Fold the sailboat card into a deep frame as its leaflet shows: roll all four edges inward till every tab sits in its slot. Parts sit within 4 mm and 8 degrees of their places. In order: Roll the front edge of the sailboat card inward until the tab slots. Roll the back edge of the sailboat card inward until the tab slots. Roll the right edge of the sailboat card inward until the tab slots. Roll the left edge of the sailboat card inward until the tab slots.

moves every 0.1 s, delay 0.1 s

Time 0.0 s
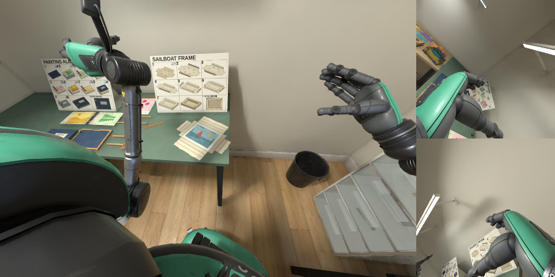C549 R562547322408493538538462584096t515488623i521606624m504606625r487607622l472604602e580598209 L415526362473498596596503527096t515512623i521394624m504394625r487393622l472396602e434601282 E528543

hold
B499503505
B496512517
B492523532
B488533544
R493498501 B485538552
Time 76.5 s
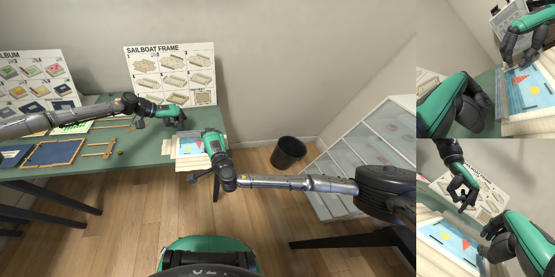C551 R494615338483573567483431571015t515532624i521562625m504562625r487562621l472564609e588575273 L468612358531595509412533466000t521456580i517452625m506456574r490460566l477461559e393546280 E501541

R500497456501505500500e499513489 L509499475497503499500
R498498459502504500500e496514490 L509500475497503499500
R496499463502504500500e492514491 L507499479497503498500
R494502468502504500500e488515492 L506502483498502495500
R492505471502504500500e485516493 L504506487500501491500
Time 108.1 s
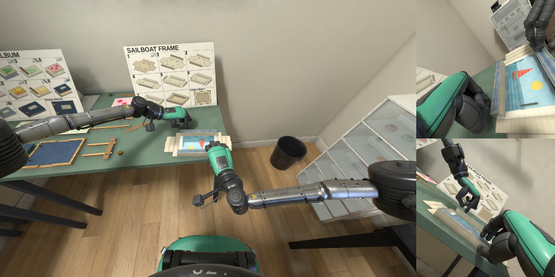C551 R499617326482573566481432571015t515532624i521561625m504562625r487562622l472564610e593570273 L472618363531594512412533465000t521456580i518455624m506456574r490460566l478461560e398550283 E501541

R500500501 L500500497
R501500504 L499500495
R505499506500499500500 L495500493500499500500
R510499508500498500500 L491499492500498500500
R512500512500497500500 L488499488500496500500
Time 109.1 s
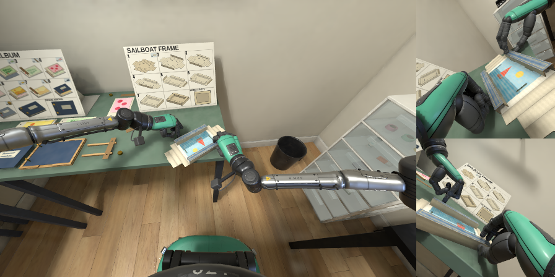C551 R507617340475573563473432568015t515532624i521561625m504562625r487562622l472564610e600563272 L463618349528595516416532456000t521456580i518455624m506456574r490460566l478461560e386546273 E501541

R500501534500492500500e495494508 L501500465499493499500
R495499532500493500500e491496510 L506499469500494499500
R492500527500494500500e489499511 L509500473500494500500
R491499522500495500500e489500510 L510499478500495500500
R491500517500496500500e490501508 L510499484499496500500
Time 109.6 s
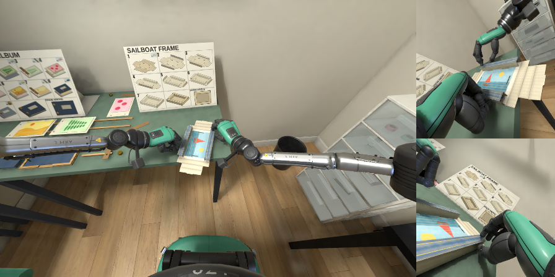C551 R505617357467573559465432564015t515532624i521561625m504562625r487562622l472564610e597559276 L465618333527594519423533446000t521456580i518455624m506456574r490460566l478461560e379536266 E501541

R492499512501497500500e491501506 L508500488499497501500
R495499506
R498499502
L500500499
hold
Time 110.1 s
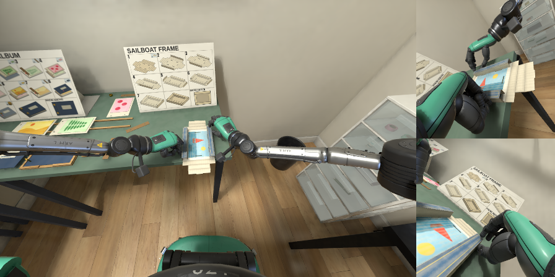C551 R502617361465573559462432563015t515532624i521561625m504562625r487562622l472564610e593560279 L468618329526595520425532443000t521456580i518455624m506456574r490460566l478461560e382528270 E501541

R501499498 L500499500
R506496493500498500500 L498493501500501500500
R511494486500496500500 L495487502500503499500
R513493479500498501500 L497486502499505499500
R510494472500502501500 L499490503498506499500
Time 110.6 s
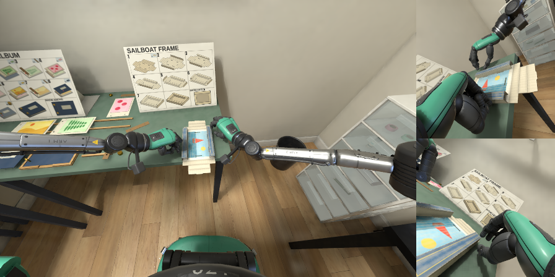C551 R505615357463573558460432561015t515532624i521561625m504562625r487562622l472564610e597559277 L467614329527595519423533445000t521456580i518455624m506456574r490460566l478461560e380528267 E501541

R507495465500506500500e514497488 L506495508496508498500
R504497460501508500500e511499489 L512498516494510497500
R502497457501510501500e508505489 L521500525491512496500
R499497455501511501500e503511490 L528500530489514494500
R496499455501511500500e497516494 L530500529488514494500
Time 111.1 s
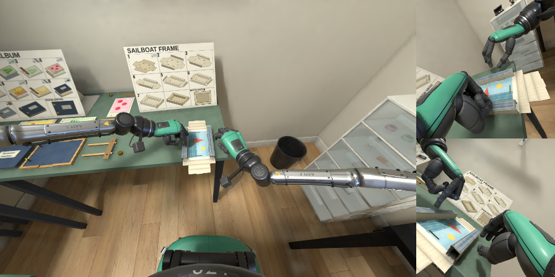C551 R508613336470572563470430565015t515532624i521561625m504562625r487562622l472564610e604559270 L474612337534594502416531456000t521456580i518455624m506456574r490460566l478461560e383539270 E501541

R492499455502511500500e490521498 L526499525490513495500
R484502453502512501500e479531502 L520502519492510496500
R477506452502513501500e467540503 L514505513494507496500
R473509458502512500500e459543502 L510508508495505495500
R473511467502511500500t500497500i500504500m500503500r500504500l500504500e456540500 L507510504497504494500
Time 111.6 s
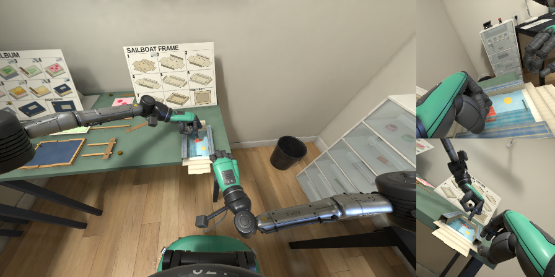C551 R501615312484570570485428568015t515532624i521561625m504562625r487562622l472564610e596572268 L485613347541589479411533469000t521456580i518455624m506456574r490460566l478461560e401549286 E501541

R478513482502509500500t500496500i500505500m500504500r500505500l500505500e462530499 L504507502498502496500
R483512494502507500500
R487513500501505500500
R489512501501504500500 L500501499
R493508501
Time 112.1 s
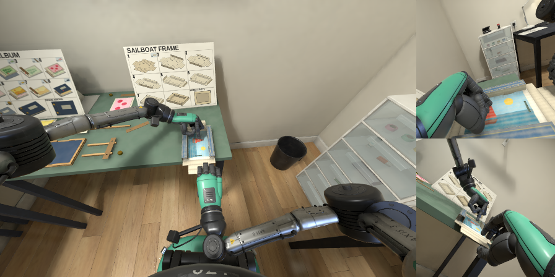C551 R491621306494567574495426567023t515528624i521566625m504566625r487567622l472569610e579587268 L487616348544586476412537470000t521456580i518455624m506456574r490460566l478461560e406553288 E501541

R498503500 L500500500
hold
hold
hold
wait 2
L500499501
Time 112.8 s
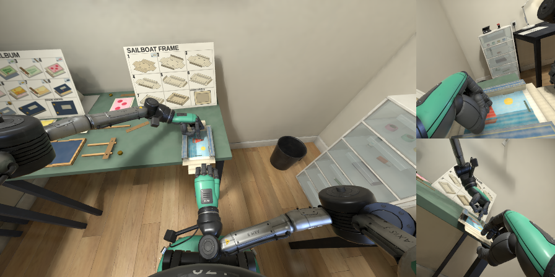C551 R490623306495567574495426567023t515528624i521566625m504566625r487567622l472569610e576588267 L487616348544586476412537470000t521456580i518455624m506456574r490460566l478461560e406553288 E501541

hold
L500499500
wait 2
R500500508 L499505499
R499501516500499500500 L499509499
R499501516 L500510499500501500500
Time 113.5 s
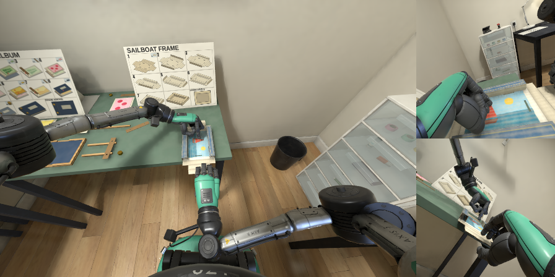C551 R490623307495567574495426567023t515528624i521566625m504566625r487567622l472569610e576588268 L487616348544587476412537470000t521456580i518455624m506456574r490460566l478461560e406553288 E501541

R500500511t500502500i500497500m500498500r500497500l501496500 L500508499
Rt500504500i500495500m500496500r500495500l501494500 L500507499
R500499500i500495500m500496500r500495500l500494500e499498503 L500506499
R500499497501500500500t500504500i500495500m500495500r500495500l500494500 L500506499i499497501
Rt500503500i500495500m500495500r500495500l500494500 L500507499i499496501
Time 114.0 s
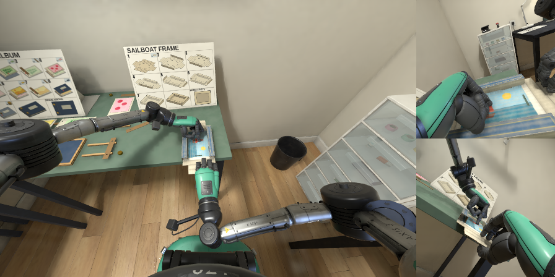C551 R490623312494567574495426567016t515531624i521562625m504563625r487562622l473563610e576587269 L487620348544586476412537471000t521456580i518455623m506456574r490460566l478461560e408556288 E501541

R500500498501500500500t500503500i500495500m500495500r500494500l500494500 Li499495502
R500500498t500504500i500494500m500495500r500494500l500494500 L500508500i499497501
Rt500499500i500494500m500495500r501494500l500495499
R500499499m500495500r501495500 Li499496501
R501498500t501511496i500494497m500498498l500498500
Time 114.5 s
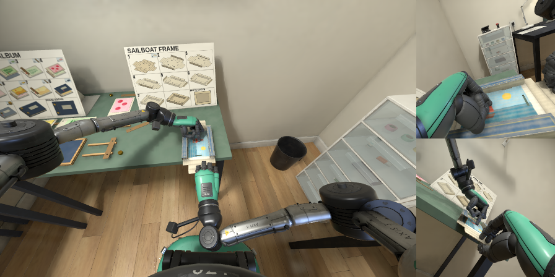C550 R490623311494565575495424565007t515534624i521555626m504556626r487554622l472554609e576587269 L487620348545586476412537471000t521456580i518455624m506456574r490460566l478461560e408556289 E501541

R501497500501500500500t503524491i499490495m501497497
R500495501503500500500t504532486i499487493m501495496
R500494501504500501500t503525489i499486494r501494497 Li498492502
R500496501503500501500i499485493m500494498r501492496l500499500
R500498500i498484493r501491496 Li498491503
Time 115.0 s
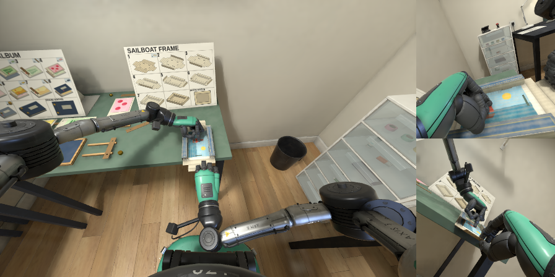C550 R490621311494563578495422562000t516541622i522553625m504554624r488553623l472552609e576587269 L487620348545586476412537471000t521456580i518455623m506456574r490460566l478461560e408556289 E501541

Rr501492496 Li499493502
Rt502524489
L500508500i498492502
R500499501496500500500 Li498492502
R499497503489500499500
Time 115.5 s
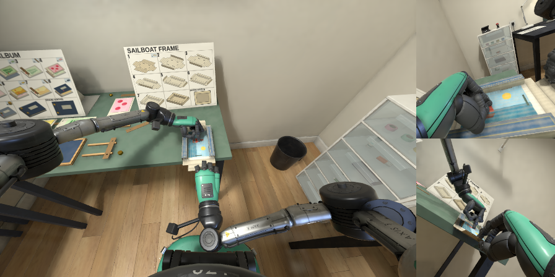C551 R491620311494562578495421562000t516539623i526551625m504552624r488551622l472551609e576587269 L487620348544586476412537471000t521456580i518455624m506456574r490460566l478461560e408556288 E501541

R499495504483500498500e506492505
R499495506478500498500e506491507 Li498491502
R499495507476500498500e506491507
R499495508474499498500t503525488i493485492e504491507
R499496509471499497500e501491509 Li498490503
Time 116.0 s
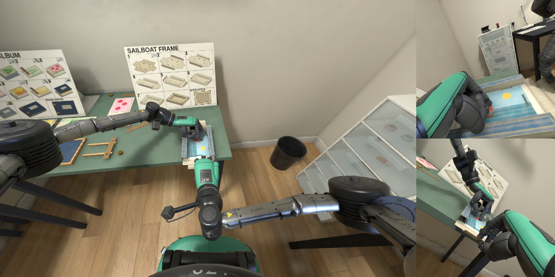C550 R490619312496586551493448585000t516539623i526550625m504552624r488551621l472551609e579584272 L487620348544586476412537471000t521456580i518454624m506456574r490460566l478461560e408556289 E501541

R500497510467500497500e497491511
R500498512464500496500e492490513 Li498490502
R499499513462500496500e486491515 Li498490502
R499500512462500497500e481492515
R500502511463500497500 Li498491502
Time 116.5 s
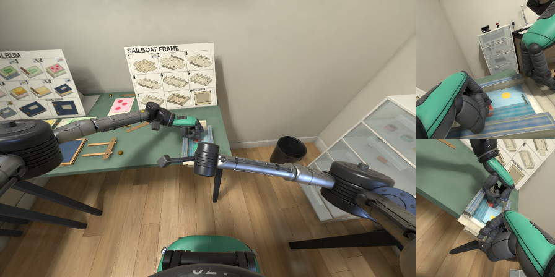C550 R490618315501599490492510599000t516539623i525550624m504551624r488550621l472551609e576579278 L487620348545586476412537471000t521456580i517451625m506456574r490460566l478461560e408556289 E501541

R499504511464500497500t503526488i494484492
R499505509465500497500
R500505508470499497500e472491513
R500505507478499498500i498486493e480487513
R501503506486500498500e488486511
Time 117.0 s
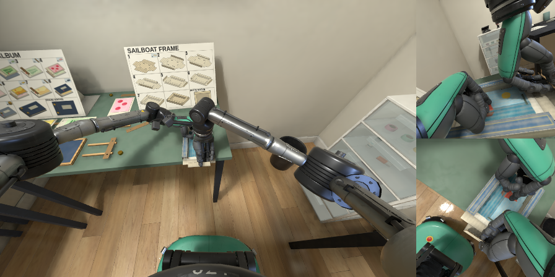C550 R490618317506575434493566575000t515539623i520551624m504551624r488550621l472551609e563575285 L487620348545586476412537471000t521456580i517451625m506456574r490460566l478461560e408556288 E501541

R501500506i500487494e494489508
R500498507i501488495r501494497e498491505 L501507499500500501500
R500498507e499491505 Li498492501
R500497508i498486493m500497498e499492504
R500496507e498494503
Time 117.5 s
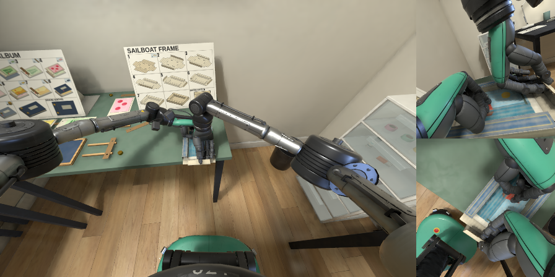C550 R490617319506569428494572569000t515539623i520551625m504551624r488550621l472551609e559569289 L487620348544586476412537471000t521456580i517450625m506456574r490460566l478461560e408556288 E501541

R500496506t502515495i501492497m500498499r500496498
R500496505503501500500t501501500i503499500m500499500r500499500
R500495503507501500500t501499500i502501500m500501500r500501500l500501500
R500494502511500501500t500499500i501501500m500501500l500502500
R500494502514500501500t500499499i501502500m500502500r500502500l500503500
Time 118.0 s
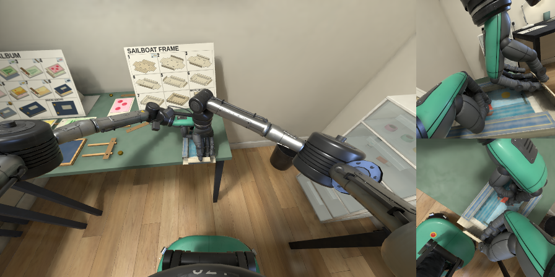C550 R489615322505574433494567574000t515537624i520552625m504552624r488551622l472552609e560568290 L487620348545586476412537471000t521456580i517450625m506456574r490460566l478461560e408556288 E501541

R501495500516500501500t500498499i500503500m500503500r500503500l500504500
R501494497519500502500t500492499i500510500m500510500r500510500l500508500
R501494493523500502500t500490501i500511501m500511501l500510500
R501494489529500502500t500494501r500508500
R501494484535500503500t500498501i500504500m500504501r500507500l501507500e525502491
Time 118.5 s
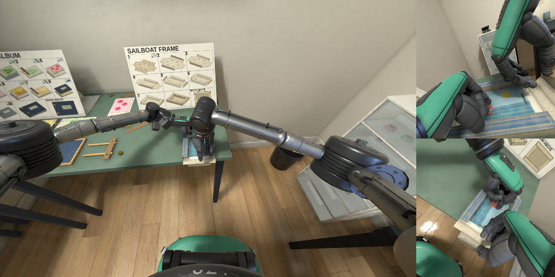C550 R490613321503594465493535593020t515528624i521563625m504563625r488561621l472562609e570568287 L487620348545586476412537471000t521456580i517450625m506456574r490460566l478461560e408556288 E501541

R502495480537500504500i500502500l500505500 L501506499
R502497479536500504500 L501502499
R502500479534500504500 L501499499
R502503480533500503500e501511493 L501495499i499494501
R501507479531501502500e494512495 L500493498
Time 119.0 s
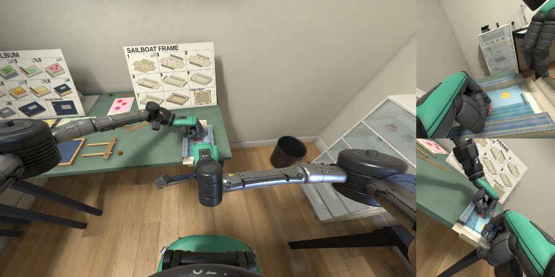C551 R490611313497595531492469595023t515528624i521566626m504565625r488567621l472568609e579572281 L487620347544587476412537471000t521456580i516447626m506456574r490460566l478461560e407555288 E501541

R501510479529501502500e490514494 L500495496i500502499
R501512482526500502500e490517491 L500498493499500499500i501504499
R501513486522500502500e492520487 L501500488497500499500
R501514491517501501500e494520485 L501500485496500499500
R501515495512501501500e496516487 L502499482496500499500
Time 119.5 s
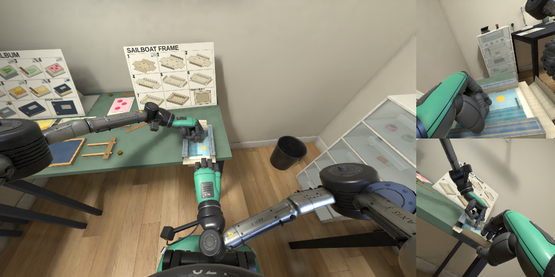C551 R491615305494570571494428570023t515528624i521566626m504565625r488567621l472568609e576580277 L487618343545586474412537470000t521456580i517452625m506456574r490460566l478461560e405554287 E501541

R501515498508500501500e498513488 L501500483496500500500i500501500
R500516499506500500500e500514486 L501500490498500500500
R500514500e500512486
R500508500501500500500
L500500500
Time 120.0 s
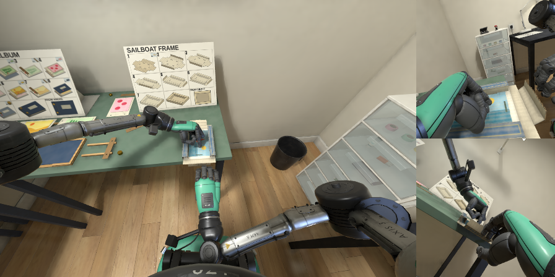C551 R491622304494561579495420560023t515528624i521566626m504565625r488567621l472568609e574587269 L488618338545584470412536468000t521456580i517453624m506456574r490460566l478461560e401554285 E501541

hold
hold
R500500502500501500500 L501504502500501500500
R500500505501501500500e501504495 L503508503500502500500
R500500507501501500500e502505493 L502510502
R500500509502501500500e501503495 L501510500
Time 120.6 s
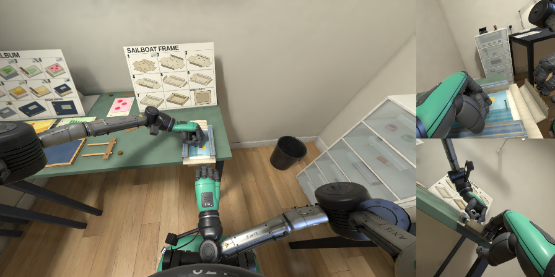C551 R491622306494560580496420560023t515528624i521566626m504565625r488567621l472568609e575588268 L488620339545584470412536470000t521456580i517453624m506456574r490460566l478461560e403555286 E501541

R499500512503501500500e499501499 L499514499
R499500515505500500500 L499516499
R499500517506500501500 L499517499
R499501519505500501500 L500518498i499498501
R499502518504500500500i501502500 L500518497i499497501
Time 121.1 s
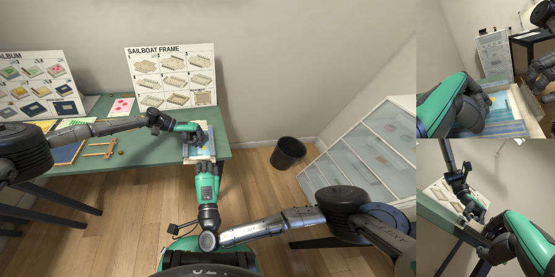C550 R490622313495554584497416554022t515528624i520564625m504565625r488567621l472568609e574589269 L488620340546584470412537470000t521456580i518454624m506456574r490460566l478461560e404556287 E501541

R499502517503500500500 L499518496i498496501
R499501515503500500500 L500518496
R500501514502500500500m500503501
R500501511501500500500 Li499497501
R500501508501500500500t500502500i500498500m500502501r500498500l500497500
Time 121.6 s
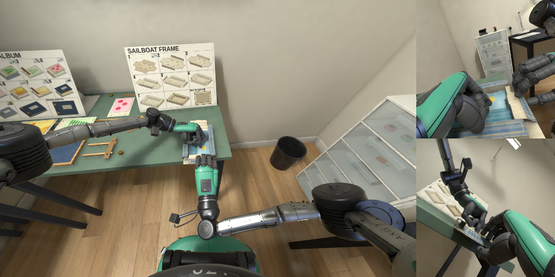C550 R490622320495548588497412548022t515528624i521566625m504564624r488567621l472568609e573589270 L489620340546584470412538470000t521456580i518454624m506456574r490460566l478461560e404556287 E501541

R500500504t500504500i500496500r500495500l500495500
R500499502t500504500i500501500 Li498495502
R500498502t500504499i499498499m500499499r500496500l501497500
R500497502t501516495i499492498m500496498 Li498494502
R500495503t503527490i499486496m501493498r500497499e502496504
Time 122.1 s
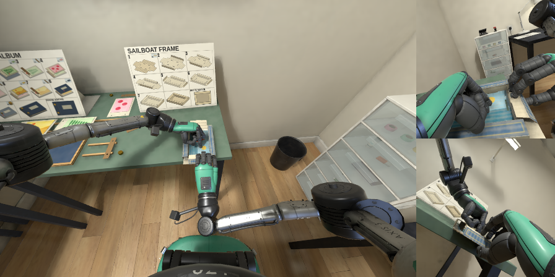C550 R490621321495547588497412547022t515528625i521565625m504566625r488562622l472563609e572588270 L489620340546584470412538470000t521456580i517454624m506456574r490460566l478461560e404556287 E501541

R500493503499500501500t503531488i500486496m501493498r500496499e502495505 Li498494502
R500491503498500501500t503532487m500494498l500499500
R500490504497500500500m500496499 Li498493502
R500490504496500500500t503531487i499493497m500498500r500498500l500499500
R500490505496500500500t503527489i499496498
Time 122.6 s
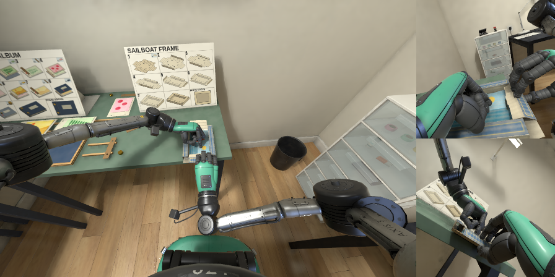C550 R490619321495550586497413550009t515531624i521554623m504557622r488558621l473562609e573587271 L488620339546584470412538470000t521456580i517453624m506456574r490460566l478461560e404556286 E501541

R499490505496500500500t503523492i500497499m500501501
R499489505496500500500t503520493i500499499m500502500
R498490506495499500500t503518494i500501500m500503501r500501500
R499492507494499500500t502513497
Rt501506499i500500501m500499500
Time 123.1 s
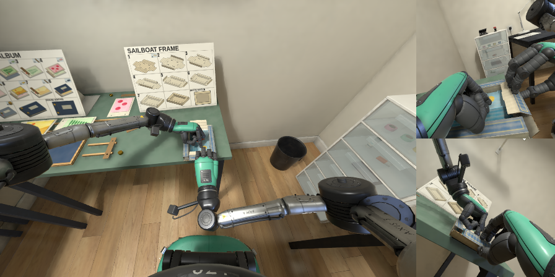C550 R490617323495558582496418558014t513528625i520555622m504559623r488557621l473561609e575585272 L488620340546584470412538470000t521456580i517452625m506456574r490460566l478461560e404556286 E501541

R500498503t500502500l500501500
R500502500t501504499i501500500
R500505497t501505499i500501500m500499500
R501509494501500500500
R501511492
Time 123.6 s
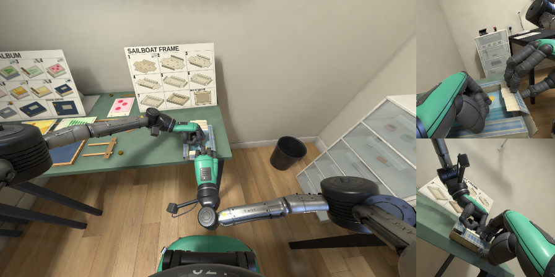C550 R490616323495560580496420560016t513526625i521556623m504558623r488557621l473562609e576585272 L488620340546584470412538470000t521456580i517451625m506456574r490460566l478461560e404556286 E501541

R501509494i500498499m500497499
R501506498i500495498m500495498 Li499496501
Ri500494498m500493497
Ri500493497
Ri500492497m500492496 Li498495501
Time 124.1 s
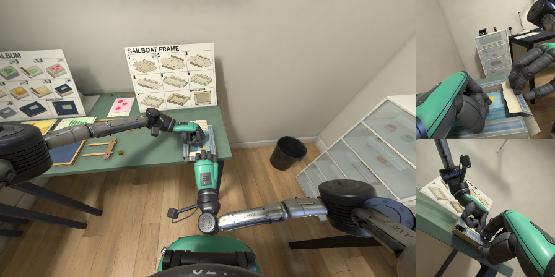C550 R490618320495558581496419558017t514528625i521560624m504562625r488557621l473562609e576586271 L488620339546584470412538470000t521456580i517452625m506456574r490460566l478461560e404556286 E501541

Ri500492497m500491496
Ri500492497 Li498494502
Rm501491496
Ri499493497
Rt501503500i500502501m500498500r500504501l500501500 Li498495501
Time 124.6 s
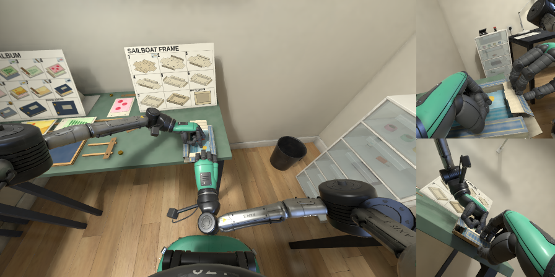C550 R490618320495558581496419558014t514529625i521557623m504559624r488557621l473562609e576586271 L488620340546584470412538470000t521456580i517452625m506456574r490460566l478461560e404556286 E501541

Rt502507499i500503502m499501501r500500501l500497500
R501505500500500500500t502511497i500502501
R503505501504500501500t501508498 L500518497
R504505503506499501500t501503499i500501500m500499499
R504505504505499500500t501500500i500501500e500498502
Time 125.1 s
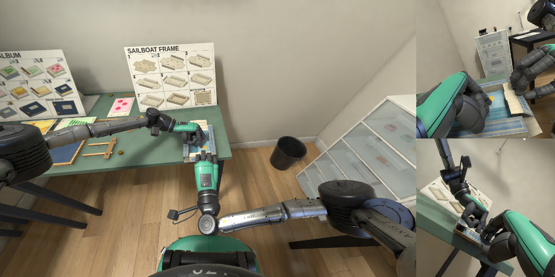C550 R490619320494556583496417556010t515535623i521559625m504562625r488558622l473560609e575587271 L488620340546584470412538470000t521456580i517452625m506456574r490460566l478461560e404556286 E501541

R503503505t500499500i500501500m500499499 L501519497
R502499506t499500500
R501496508498500500500t499504499i500499500m500498500 L500519496
R501494509496500500500t500507498i500497499m500498500
R501493510495500500500t500509497
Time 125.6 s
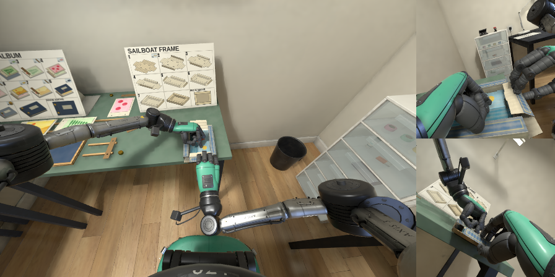C550 R491619321493553585495415553013t516532624i521561625m504560624r488558622l473559609e576586271 L488620340546584471412538470000t521456580i517452624m506456574r490460566l478461560e404556287 E501541

R501493512494501499500t500507498i501500500m500501501
R500493513492501499500i500501501 L501520495
R500495513491500499500
R501496514491500500500 L501520494i498494501
R501497514492500500500t500512498 Li498494501
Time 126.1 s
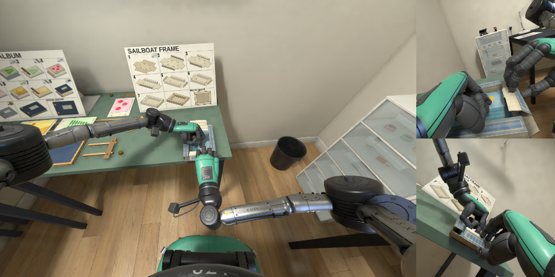C550 R491617323494564576494423564018t516526625i521559625m504560625r488558622l473559609e578584273 L488620340546584471413538470000t521456580i517452625m506456574r490460566l478461560e404556287 E501541

R501498513493500499500t500514497i500499499 L501520494i498493501
R501499513493500499500e501494506
R501500512493501499500e500494506 Li498493501
R501500512494501499500t501516497i500499500 Li498493501
R501501511496500500500t501518496i500498500m500499499
